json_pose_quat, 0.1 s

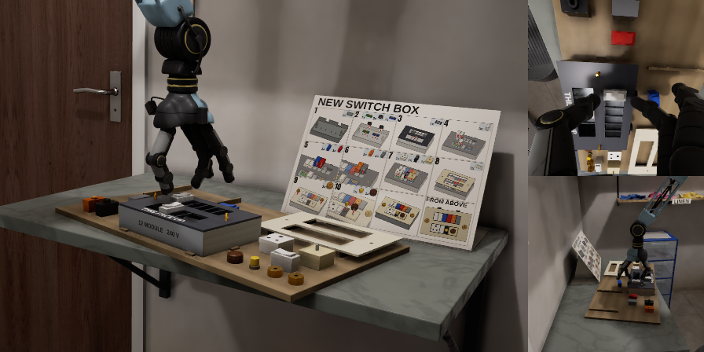R 660 -241 103, 2 0 -100, 97 -22 2, 51, tips 0 -39 175, 30 100 174, 0 36 178, -30 102 173. Camera -355 -970 374, 86 46 -20, 48 -88 4
{"arm": {"position": [0.660, -0.241, 0.103], "rotation": [0.009, 0.782, 0.623, 0.008], "gripper": 0.051, "thumb": [0.000, -0.039, 0.175], "index": [0.030, 0.100, 0.174], "middle": [0.000, 0.036, 0.178], "ring": [-0.030, 0.102, 0.173]}}

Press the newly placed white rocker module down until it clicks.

{"arm": {"position": [0.682, -0.245, 0.108], "rotation": [0.005, 0.782, 0.623, 0.007], "gripper": 0.052, "thumb": [0.000, -0.040, 0.175], "index": [0.030, 0.119, 0.162], "ring": [-0.030, 0.118, 0.162]}}
